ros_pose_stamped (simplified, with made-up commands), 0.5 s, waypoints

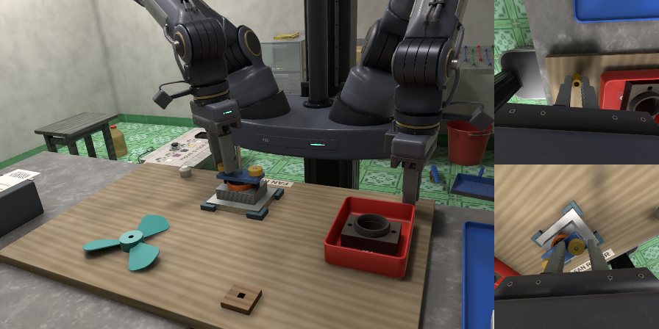R 458 -34 96, 0 8 -100, -56 -83 -7, 36. L 399 292 45, 0 0 -100, 99 -12 0, 15. Base. Camera 1042 336 386, -80 -44 -40, -44 89 -9
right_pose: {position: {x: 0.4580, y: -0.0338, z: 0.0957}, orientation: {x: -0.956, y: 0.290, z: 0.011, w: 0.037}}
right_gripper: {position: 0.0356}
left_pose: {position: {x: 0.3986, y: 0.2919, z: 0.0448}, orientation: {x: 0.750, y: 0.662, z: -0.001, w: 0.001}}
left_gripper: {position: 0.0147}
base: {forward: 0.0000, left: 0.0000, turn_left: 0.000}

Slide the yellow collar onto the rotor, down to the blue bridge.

right_pose: {position: {x: 0.4578, y: -0.0339, z: 0.0954}, orientation: {x: -0.642, y: 0.766, z: 0.030, w: 0.027}}
right_gripper: {position: 0.0126}
left_gripper: {position: 0.0000}
base: {forward: -0.0001, left: -0.0001, turn_left: 0.000}
